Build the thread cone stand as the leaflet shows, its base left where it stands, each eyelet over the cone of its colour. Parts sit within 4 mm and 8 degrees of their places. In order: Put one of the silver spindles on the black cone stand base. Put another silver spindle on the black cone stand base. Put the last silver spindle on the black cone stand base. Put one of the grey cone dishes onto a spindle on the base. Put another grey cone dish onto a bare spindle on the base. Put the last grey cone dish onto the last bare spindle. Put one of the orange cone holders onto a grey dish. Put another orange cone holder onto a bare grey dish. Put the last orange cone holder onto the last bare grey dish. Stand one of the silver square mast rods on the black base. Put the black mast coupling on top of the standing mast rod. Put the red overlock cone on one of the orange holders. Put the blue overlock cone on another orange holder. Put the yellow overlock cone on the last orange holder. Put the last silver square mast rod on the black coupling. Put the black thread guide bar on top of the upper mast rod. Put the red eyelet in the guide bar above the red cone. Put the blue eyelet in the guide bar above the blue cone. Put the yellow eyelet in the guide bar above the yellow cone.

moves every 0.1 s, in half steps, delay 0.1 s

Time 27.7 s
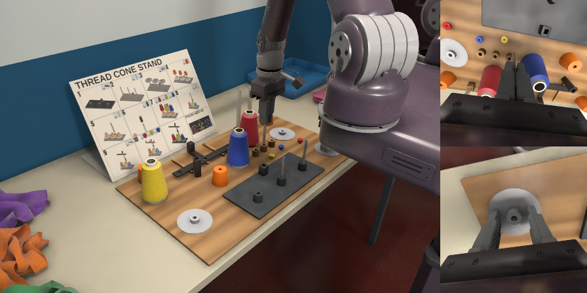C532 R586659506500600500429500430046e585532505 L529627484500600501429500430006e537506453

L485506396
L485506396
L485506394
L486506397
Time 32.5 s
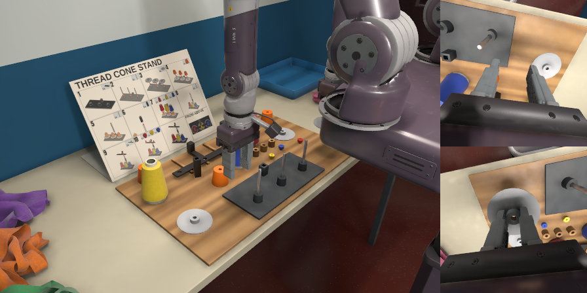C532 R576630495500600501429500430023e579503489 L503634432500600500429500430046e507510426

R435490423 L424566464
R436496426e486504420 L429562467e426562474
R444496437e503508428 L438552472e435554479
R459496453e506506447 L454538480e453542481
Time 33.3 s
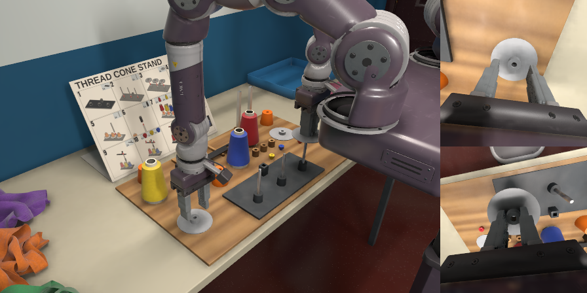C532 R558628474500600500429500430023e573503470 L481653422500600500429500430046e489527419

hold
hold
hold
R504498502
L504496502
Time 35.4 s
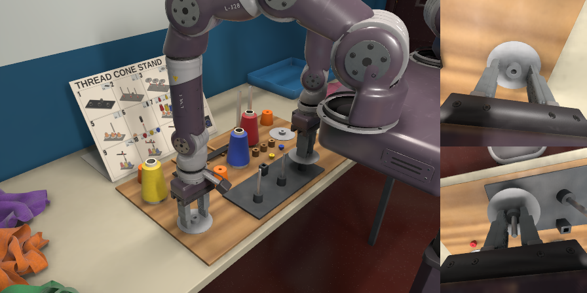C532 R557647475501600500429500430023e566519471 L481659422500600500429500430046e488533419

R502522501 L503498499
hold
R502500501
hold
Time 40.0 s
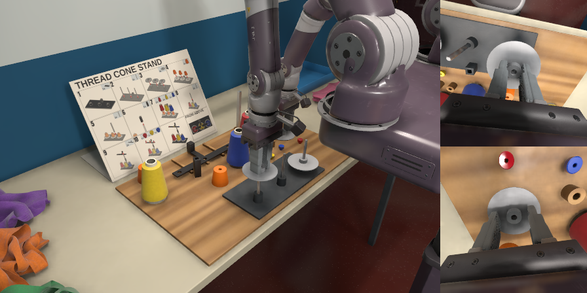C532 R552659531500600500429500430046e575541505 L522635440500600500429500430023e520508442

L502518496
L501522498
L500530500
L501540498
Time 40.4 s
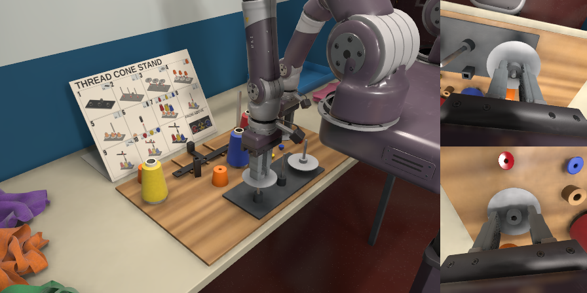C532 R552659530500600500429500430046e575541505 L522640439500600500429500430023e519514444

L503546499
L503548499
L501536498
L501522498
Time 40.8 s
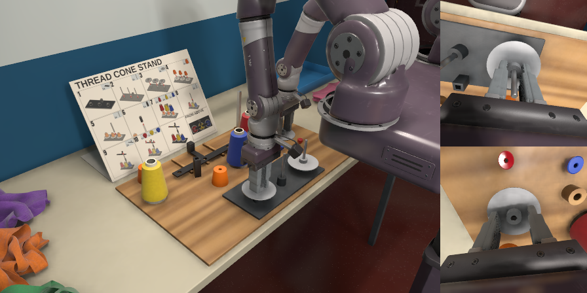C532 R552659530500600500429500430046e575541505 L522649440500600500429500430023e517522447

L501510498
hold
hold
hold
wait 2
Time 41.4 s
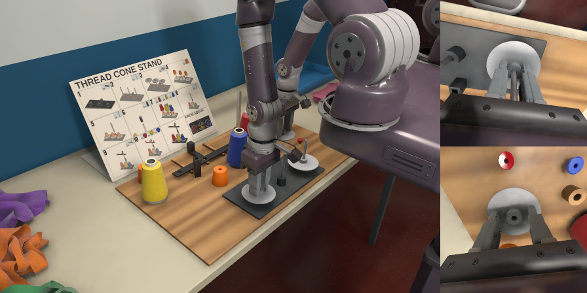C532 R552659530500600500429500430046e575541505 L522651440500600500429500430023e517525447

hold
R501496498
hold
hold
hold
L501498498
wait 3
R501498498500500500471 L501498498500500500534
hold
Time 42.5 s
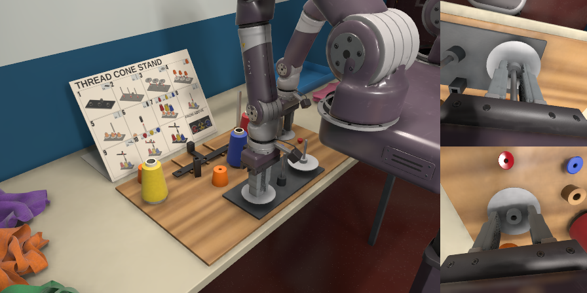C532 R552659530500600500429500430046e575541505 L522651439500600500429500430023e517525447

hold
hold
R501490498 L500492500
R501468498500500500493 L495474502
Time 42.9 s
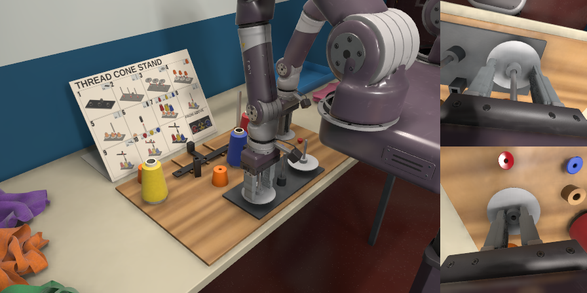C532 R552659530500600500429500430023e575541505 L522651439500600500429500430057e517525447

R499440493500500500504 L476458508
R499414479 L447454516
R496404462 L421460523
R493408443 L408464528
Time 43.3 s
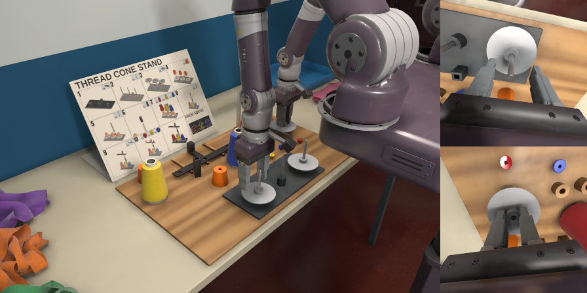C532 R552648529499600500429500430023e576530503 L516644442500600500429500430057e514517443

R489422423 L403466530
R488440407 L404466531
R487458395 L404466531
R487474391 L404466531
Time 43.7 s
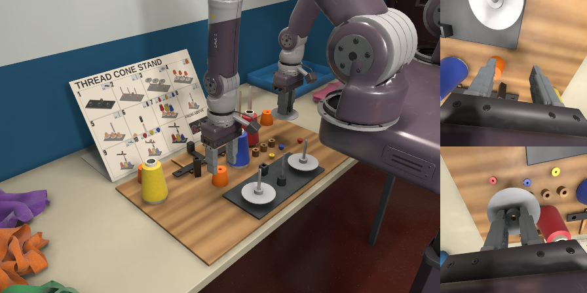C532 R548630511500600501429500430023e575511488 L493635449500600500429500430057e505511436

R486486388 L403468532
R486494388 L404472531
R487498386 L402478532
R486500388 L402486532502500501500
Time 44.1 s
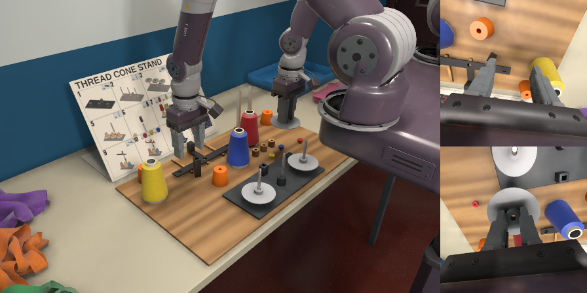C532 R545628488500600501429500430023e572507474 L472629456500600500429500430057e499513434

R486500388 L403498532
R486500393 L406518532
R490500408 L420540527
R493500429 L441562520
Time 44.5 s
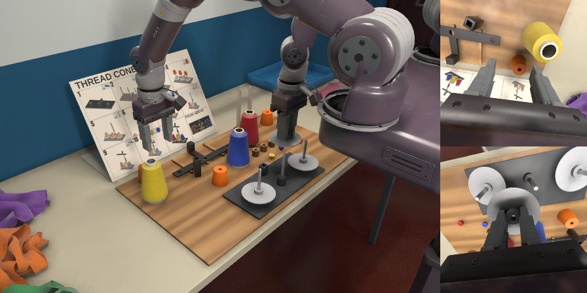C532 R541628468500600501429500430023e570507463 L453629462501600500429501430057e493523434

R495500455 L464570513e481594506
R501500480e502504487 L486558506e487564507
R503498495500500500500e504504496 L499540502
R503498499 L504518502
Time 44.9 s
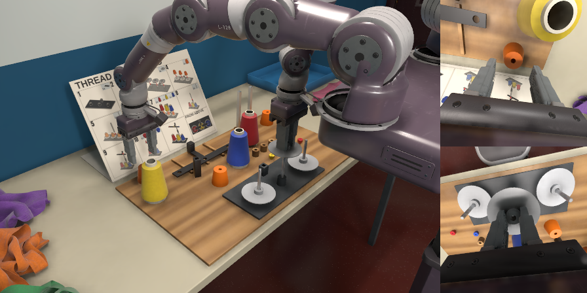C532 R539628457500600500429500430023e569508456 L444643464501600500429501430057e489543435

L504502502
hold
hold
hold
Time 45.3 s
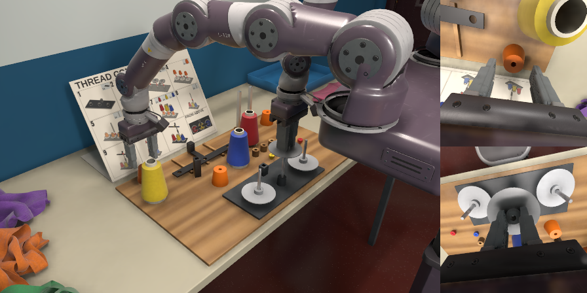C532 R539628457500600500429500429023e569508456 L444645465500600500429500430057e489544435

hold
R505498503 L504496502
hold
L504496502
R503500499
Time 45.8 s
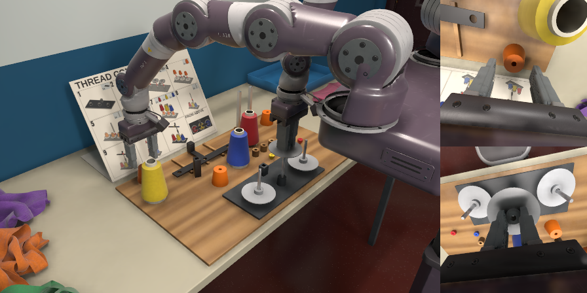C532 R540628457500600500429500429023e569508456 L444645465500600500429500430057e489544435

hold
L503498499
R503508499 L504510497
R503518499 L504524497
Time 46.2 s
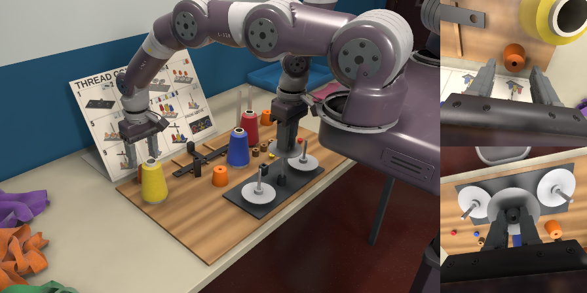C532 R540628457500600500429500429023e569508456 L444645465500600500429500430057e489544435

R500522500 L504532497
R500522500 L503534499
R503520499 L503528499
R504520500 L503520499
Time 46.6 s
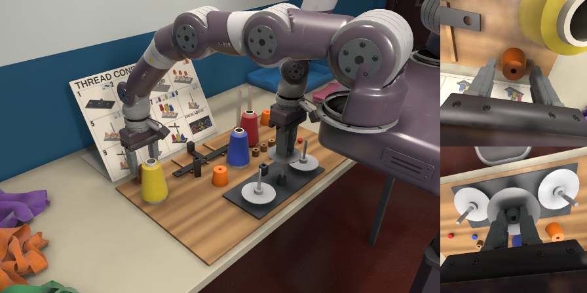C532 R539633457500600500429500430023e567512456 L444651465500600500429500430057e489550435

R504518500 L503508499
R503520499
R502528501 L503498499
R502540501
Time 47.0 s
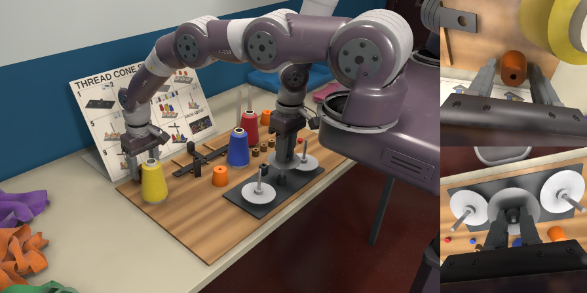C532 R539638457500600500429500430023e565517456 L444654464500600500429500430057e489553434

R502546501
R502546501
R503538499
R503526499
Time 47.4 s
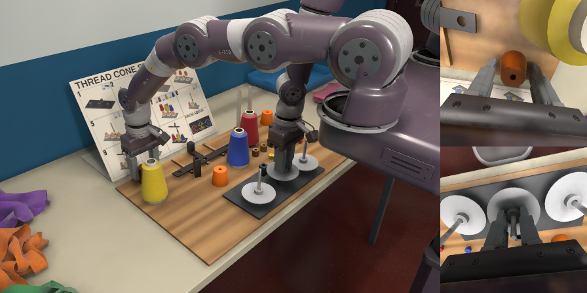C532 R539647457500600500429500429023e562524456 L444654464500600500429500430057e489553434

R503512499
hold
hold
R504500500500500500534 L502498501500500500479
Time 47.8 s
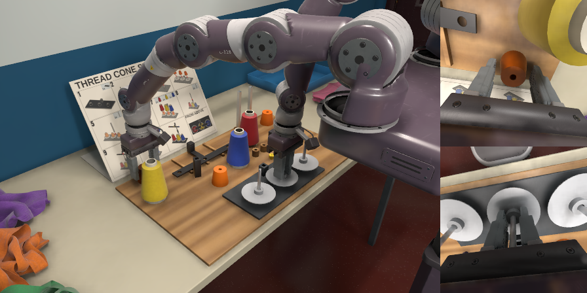C532 R539651457500600500429500429023e561527456 L444654464500600500429500430057e489553434

hold
hold
hold
R502488501 L504488500500500500495
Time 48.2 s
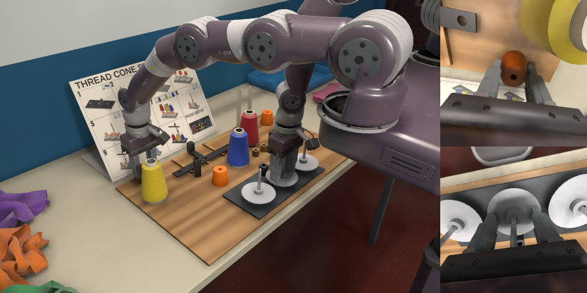C532 R540651457500600500429500429057e561527456 L444654465500600500429500430041e489554434

R502466501 L505468498
R501442507 L507440499
R502418519 L513416497
R502406537 L523400494
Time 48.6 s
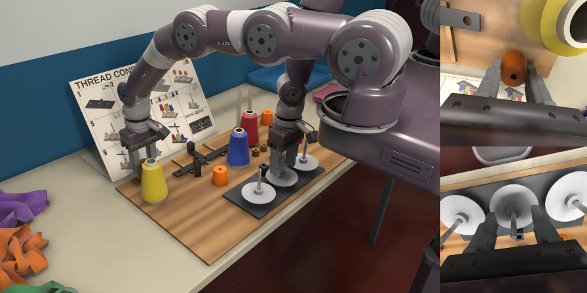C532 R539642458500600500429500429057e564517457 L444646464500600501429500430041e489541435

R504412560 L538398490498500499500
R504432582 L554404486
R503456597 L572420480
R501476606 L586438476
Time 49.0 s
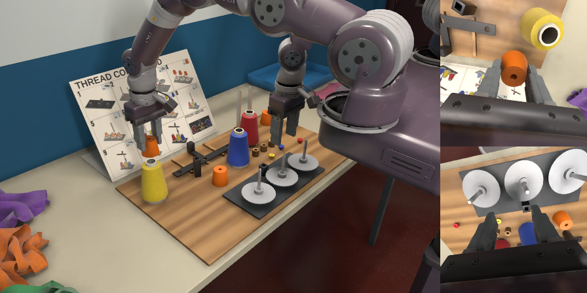C532 R540626473499600500429499430057e571506468 L453626462499600501429500430041e494516434

R501492610 L596456474
R501504614 L604470471
R501512614 L607486468
R503520611502500501500 L607496468
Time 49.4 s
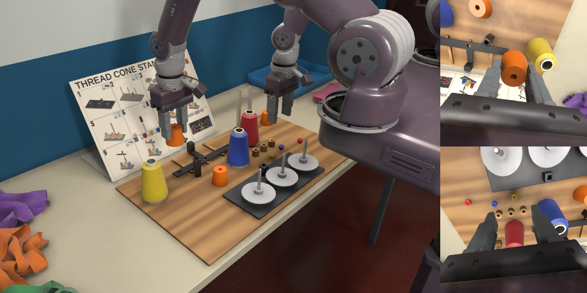C532 R540624493500600499429500430057e572507478 L471619457499600501429500430041e501504433

R502524613 L609502469
R500524612 L609506469
R500526612 L607506468
R501526610 L603506468
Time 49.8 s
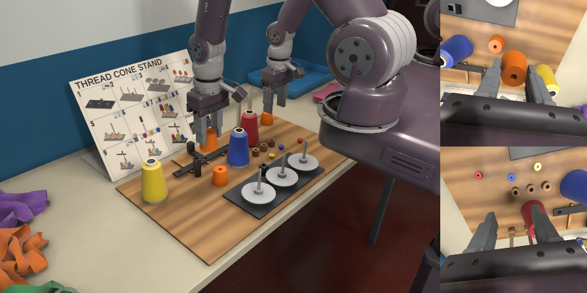C532 R540630520500600499429499430057e572517496 L495619450500600500429500430041e512496435

R503528611 L600506469
R501532606502500501500 L587504474498500499500e534498526
R502542595 L563502480e525500526
R502546577 L539502488e515502519
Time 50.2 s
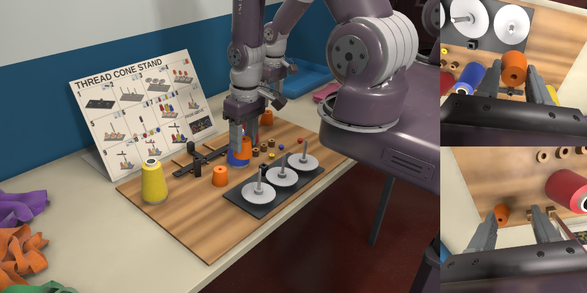C532 R541636542500600499429499430057e573531508 L515621444500600500429500430041e520494439

R501546547 L519500494e505502507
R501534521
R502518505
hold
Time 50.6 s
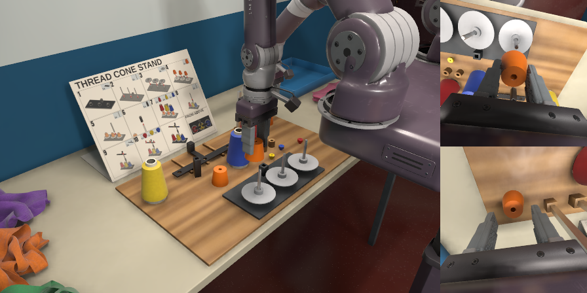C532 R541645551500600499429499430057e574540512 L518621443500600500429500430041e521494440

hold
hold
hold
hold
R499498497 L499500497
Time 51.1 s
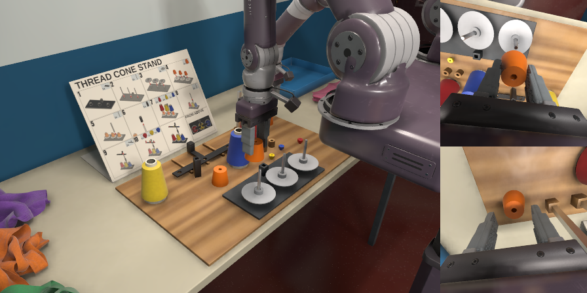C532 R541645551500600500429500430057e574541512 L518621443500600500429500430041e520495440

hold
hold
hold
R502512496 L511510487
R504526497 L520522478
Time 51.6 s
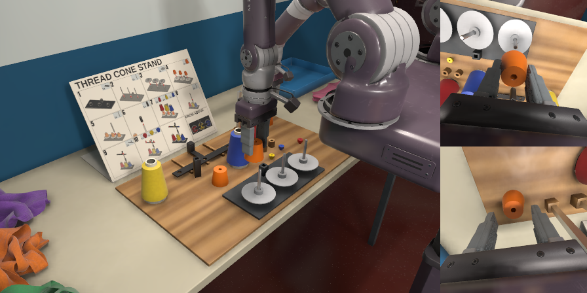C532 R541645551500600500429500430057e574542512 L518621443500600500429500430041e520496441

R503534499 L521526479
R502534501 L514524485
R501528498 L509524491
R502520496 L504522496502500501500
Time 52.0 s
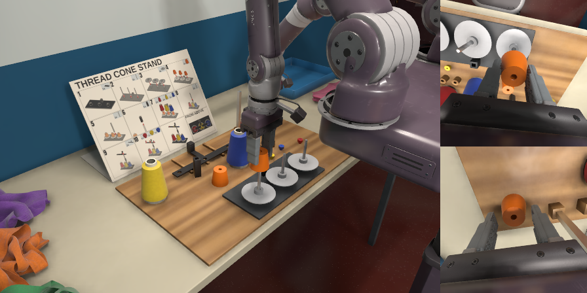C532 R541653551500600500429500430057e574548512 L522627439500600500429500430041e519502444

L502522496
R501500498 L501520498
L501522498
L501526498
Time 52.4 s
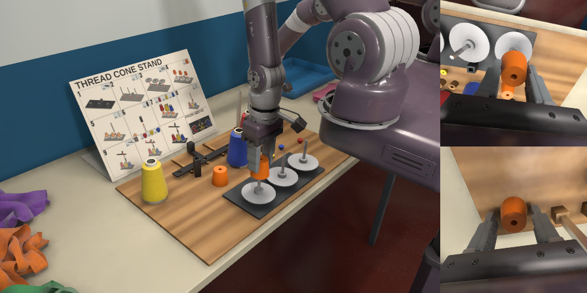C532 R541655551500600500429500430057e574550512 L522632439500600500429500430041e517507446

L501536498
L501546498
L501538498
L501524498
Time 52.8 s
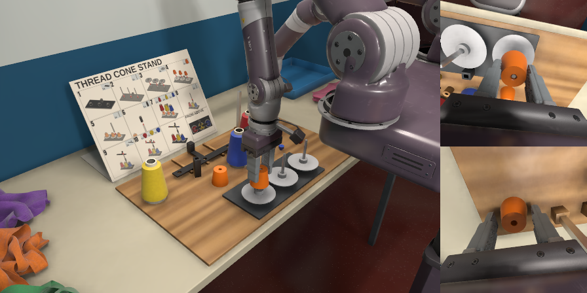C532 R541655551500600500429500430057e574550512 L522641439500600500429500430041e515516449

L503510499
hold
hold
hold
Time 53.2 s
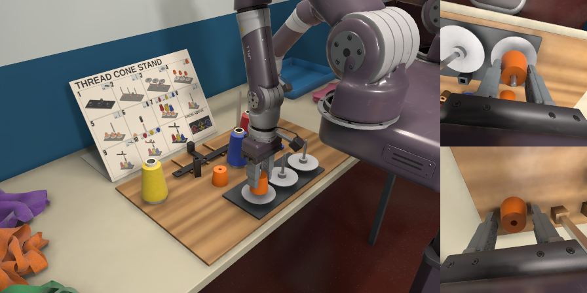C532 R541655551500600500429500430057e574550512 L522643439500600500429500430041e515518450

R501498498500500500479 L501500498500500500516
hold
hold
hold
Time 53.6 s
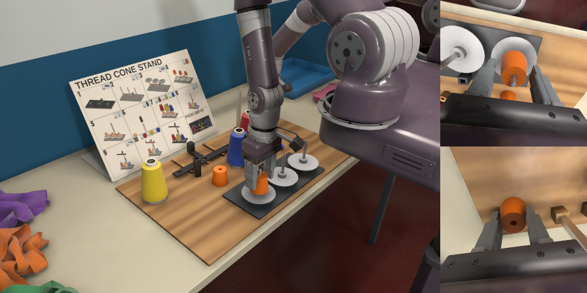C532 R541655551500600500429500430040e574550512 L522643439500600500429500430057e515518450

R502488496 L501488498
R503468490 L501470498
R504450473 L494456504
R512444445 L482452513
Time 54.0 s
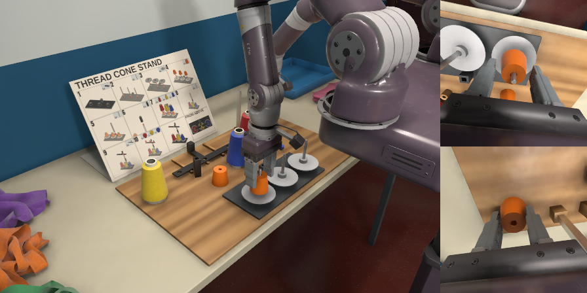C532 R541651550500600500429500430040e573542511 L522639440500600500429500430057e516512448

R517448421e502424461 L466468528e503470486
R519454409 L448496546
R520462405 L437520556
R519464404 L433532558
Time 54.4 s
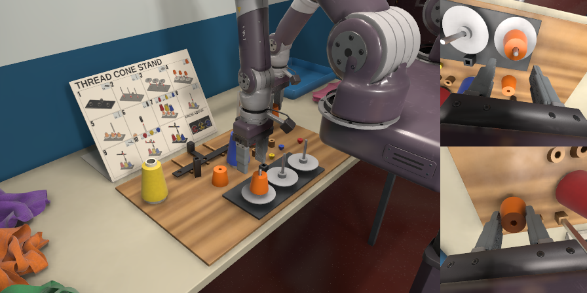C532 R544640534499600501429500430040e574526501 L513635447500600500429500430057e514510446

R519466404 L439534555500500500500
R520464401 L446534549
R522464402 L456528539
R522464402 L469520527
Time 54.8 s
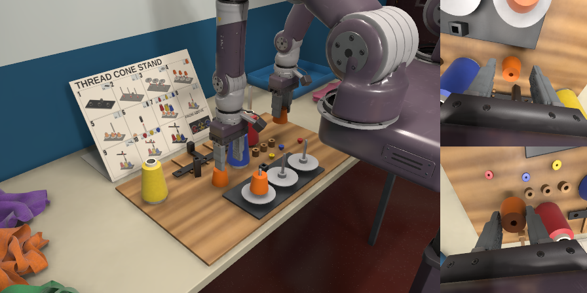C532 R547633513499600501429500430040e575514490 L500643459501600499429500430057e509518448

R521466403499500497500 L484510514
R522466402 L493502505
R520466405 L499498502
R518470415
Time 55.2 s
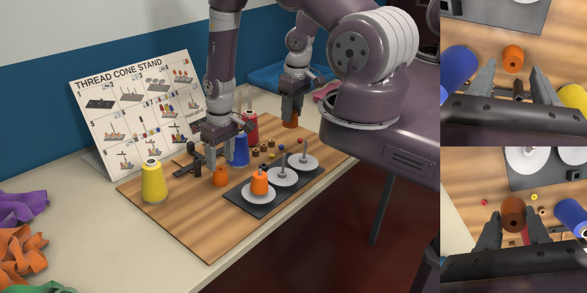C532 R551626493500600501429501430040e577504477 L497645462500600500429500430057e508520448

R517476430
R512482448
R507488468
R503494486
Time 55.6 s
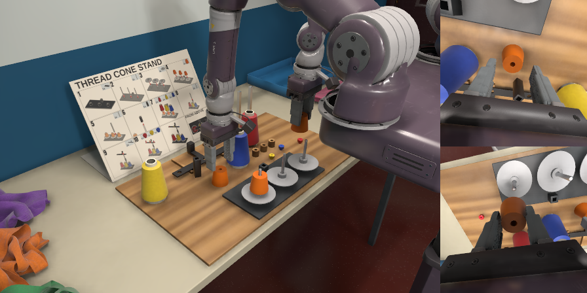C532 R554622480500600501429501430040e579500470 L497645462500600500429500430057e508520448

hold
hold
R512510488 L503514499
R521520479 L502528501
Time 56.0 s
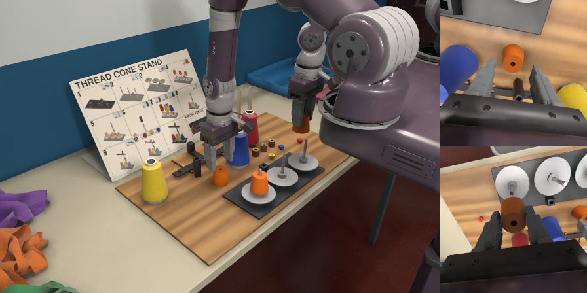C532 R554622479500600500429500430040e578500469 L497645462500600500429500430057e508521448

R521524479 L502536501
R514524485 L502534501
R509524491 L501528498
R504522496 L501520498
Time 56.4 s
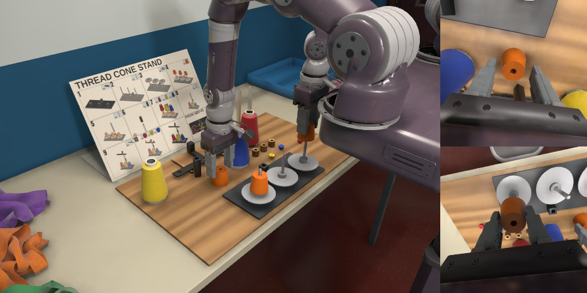C532 R557627475500600500429500430040e577504468 L497653462500600500429500430057e507529450

R503520499
R502520501 L503502499
R503522499
R503526499
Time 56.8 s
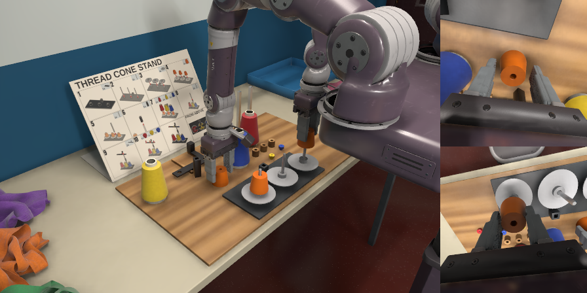C532 R558632475500600500429500430040e574508469 L497655462500600500429500430057e507530450

R500536500
R501544498
R501538498
R503526499
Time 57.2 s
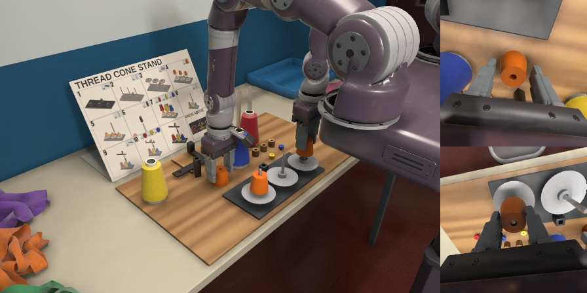C532 R557641475501600500429500430040e571516470 L497655462500600500429500430057e507530450

hold
R503502499
hold
hold
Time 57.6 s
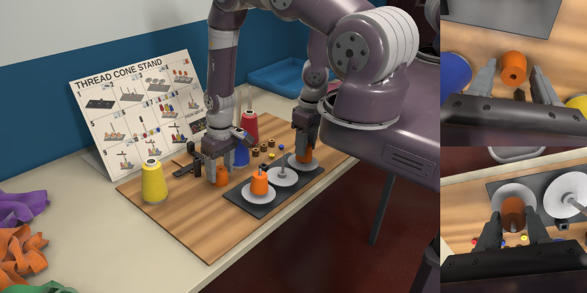C532 R557643475500600500429500430040e570517470 L497655462500600500429500430057e507530450

hold
R500498500500500500515 L501498498500500500479
hold
hold
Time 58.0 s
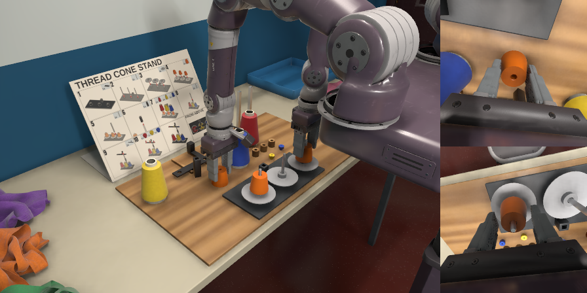C532 R557643475500600500429500430055e570517470 L497655462500600500429500430041e507530450

hold
R503494499 L502494501500500500494
R503474499e517480497 L504474500e501498498
R498452504 L509450500
R481440524 L526426497
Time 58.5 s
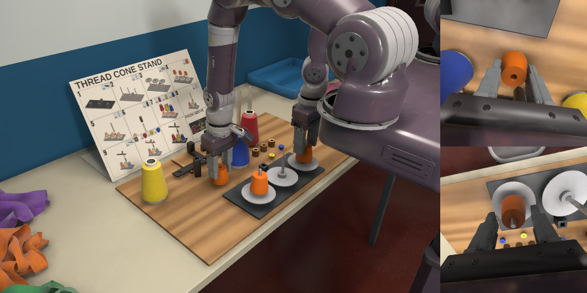C532 R557638475500600500429500430055e573513470 L497650462500600500429500430041e508525449

R460440549 L544416497
R445452571 L565420499
R435466582500500500500 L581430498
R430474586 L593442497
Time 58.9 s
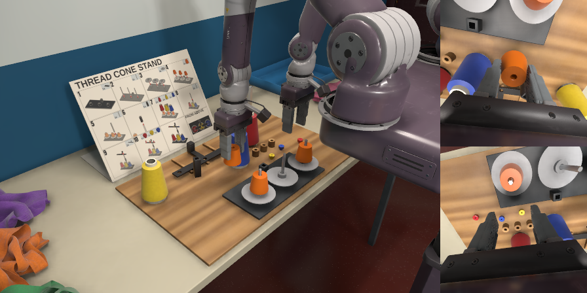C532 R546628489500600500429500430055e574508476 L510633462500600500429500430041e519508449

R430474586 L597450497
R433474585 L596456496
R433476585 L588462494
R430476586 L569470496
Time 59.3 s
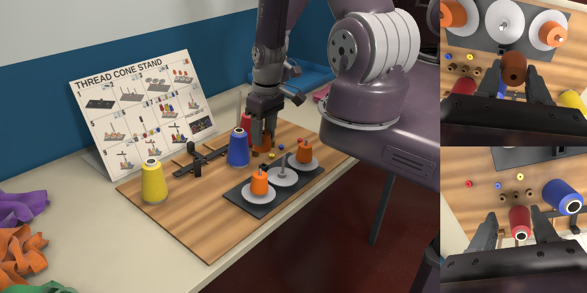C532 R534623506500600499429500430055e571510483 L528625461500600500429500430041e530500449

R430476583 L546480498
R434478579 L522488500
R438480574501500503500
R452484556 L503498499
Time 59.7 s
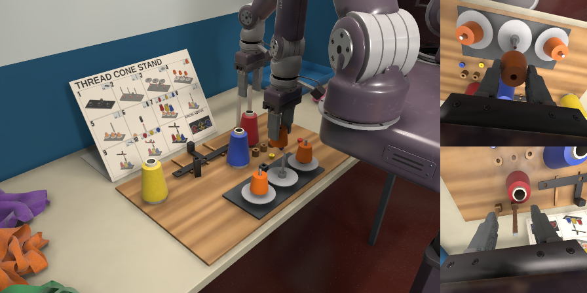C532 R518617526500600499429500430055e565520494 L536621461501600500429500430041e539496449

R469488536e480522522 Le501502498
R485494517e488510512
Re496504504 L501498498
hold
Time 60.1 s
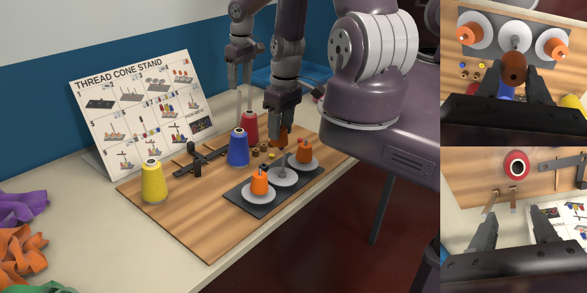C532 R514616531500600500429500430055e562522497 L536621461501600500429500430041e539496449

hold
R502516501500500500475 L512510490
R501534503 L521520481499500502500
R502548501 L521526479
